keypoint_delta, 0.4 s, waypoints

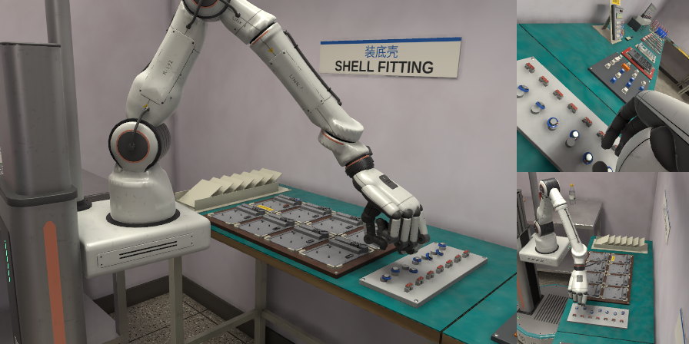R 303 405 957, -1 100 0, 79 0 -62, 10, tips 24 44 155, 25 88 156, 9 62 106, -14 57 94, -30 56 85. Base. Camera 456, 0 23 97, 100 -2 0

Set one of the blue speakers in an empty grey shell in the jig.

R504530491498501503506501498t500500500i500500500m500500500r500500500l500500500 B500500500
